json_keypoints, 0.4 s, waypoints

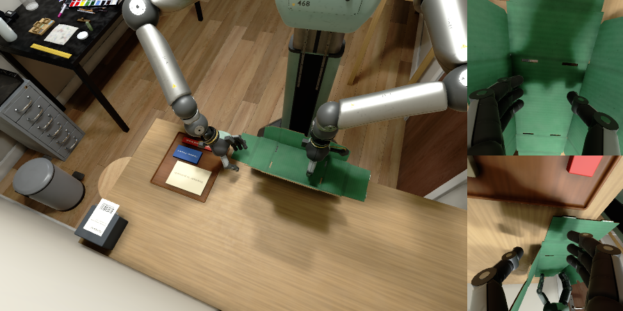R 475 -194 869, -7 50 -86, -99 -12 1, 72, tips 0 -46 145, 23 44 147, 0 44 146, -23 44 147. L 425 78 860, 1 0 -100, 100 -9 1, 72, tips 0 46 145, 23 -43 146, 0 -44 146, -23 -44 146. Base. Camera 915 12 1774, -43 -22 -88, -29 95 -9
{"right": {"points": [483.0, -254.1, 972.7, 520.2, -188.4, 868.8, 428.9, -199.9, 869.6], "thumb": [0.0, -45.6, 144.7], "index": [23.0, 43.7, 146.5], "middle": [0.0, 44.1, 146.4], "ring": [-23.0, 43.7, 146.6]}, "left": {"points": [424.6, 77.7, 980.2, 471.1, 73.4, 860.4, 379.4, 81.9, 859.9], "thumb": [0.0, 46.0, 145.0], "index": [23.0, -43.3, 146.3], "middle": [0.0, -43.8, 146.5], "ring": [-23.0, -43.5, 146.4]}, "base": [0.0, 0.0, 0.000]}

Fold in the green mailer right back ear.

{"right": {"points": [482.4, -253.0, 973.1, 520.2, -187.4, 869.2, 428.7, -198.6, 869.7], "thumb": [0.0, -45.2, 144.8], "index": [23.0, 43.3, 146.7], "middle": [0.0, 44.2, 146.3], "ring": [-23.0, 43.5, 147.0]}, "left": {"points": [425.5, 79.3, 979.7, 472.1, 74.7, 859.9, 380.1, 83.1, 859.4], "thumb": [0.0, 45.9, 145.3], "index": [23.0, -43.7, 146.4], "middle": [0.0, -44.2, 146.5], "ring": [-23.0, -43.9, 146.4]}, "base": [0.2, 0.0, 0.000]}
